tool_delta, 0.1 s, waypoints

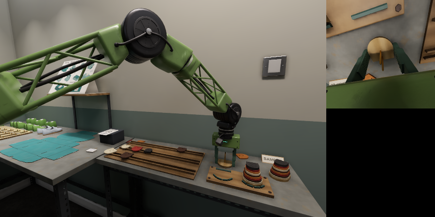R 277 351 633, 0 100 0, -90 0 44, 61. Base. Camera 357, 0 14 99, 100 2 0

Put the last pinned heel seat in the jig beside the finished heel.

R505500484500500500492 B501500500
